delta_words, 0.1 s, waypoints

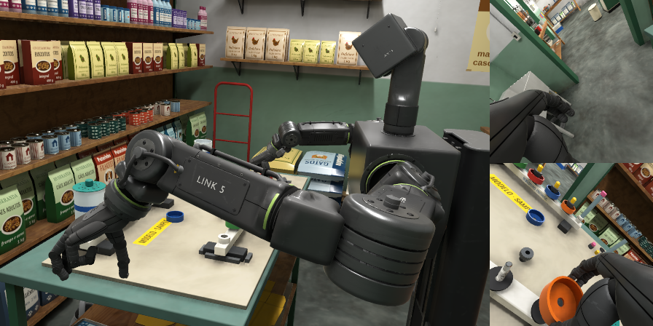R 67 466 1400, 0 100 0, -95 0 32, 52, tips 13 8 104, 20 73 106, 5 72 105, -9 36 47, -18 35 42. L -202 333 553, 0 100 0, 100 0 5, 69, tips 13 2 105, 20 -80 105, 5 -80 105, -8 -33 55, -18 -33 50. Base. Camera 598, 1 28 96, 100 -5 0

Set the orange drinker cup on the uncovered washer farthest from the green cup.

R left 1 down 10 cw 1 close 15t500512499i500494500m500493499r501499501l500500500 L right 0 close 1t500499500i500500500m500500500r500499499l500500500 B500500500
